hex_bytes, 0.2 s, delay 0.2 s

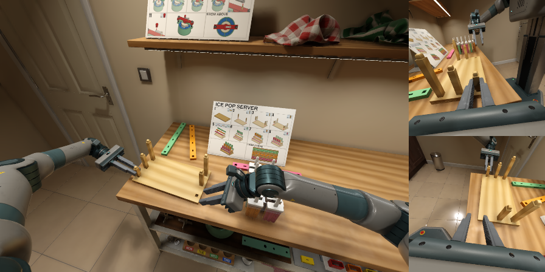R 4 534 328, -67 70 25, 34 0 94, 36. L -325 582 490, 89 31 -32, -34 0 -94, 17. Base. Head 14 37. Camera 1491, 0 60 80, 100 0 0

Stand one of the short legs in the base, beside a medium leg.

800800800800800800B8B7D27FA805800800800FFF800800800800800
